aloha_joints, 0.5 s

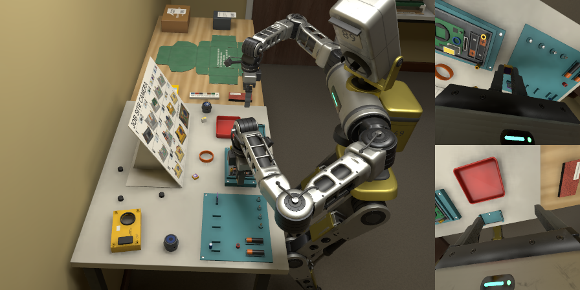R joints 97 68 -93 123 -86 92 -126, 362 -270 124, 1 0 -100, 1 -100 0, 110. L joints 76 40 -79 114 81 -96 -98, 392 132 73, 0 0 -100, -17 99 -1, 17. Torso joints 377. Base. Camera 476 947 942, 0 -75 -67, -100 -3 4
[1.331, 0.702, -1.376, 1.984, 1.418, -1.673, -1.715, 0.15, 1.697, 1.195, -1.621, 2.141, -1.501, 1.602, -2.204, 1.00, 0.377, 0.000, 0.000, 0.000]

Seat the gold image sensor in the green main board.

[1.380, 0.314, -1.425, 1.808, 1.411, -1.691, -1.636, 0.00, 1.699, 1.194, -1.619, 2.141, -1.499, 1.604, -2.203, 1.00, 0.376, 0.000, 0.000, 0.000]
